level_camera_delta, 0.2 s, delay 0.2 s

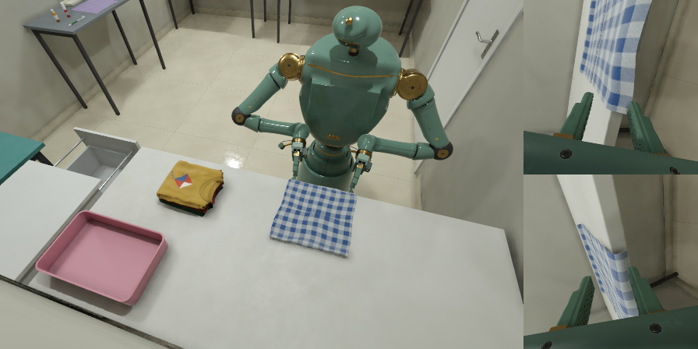R 120 943 769, -16 32 -93, 11 95 30, 44. L 366 943 695, -41 32 -85, 11 95 30, 44. Base. Camera 964, -3 78 63, 100 3 0

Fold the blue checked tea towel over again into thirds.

R499516502488499503499 L502513502487502504499 B500500500
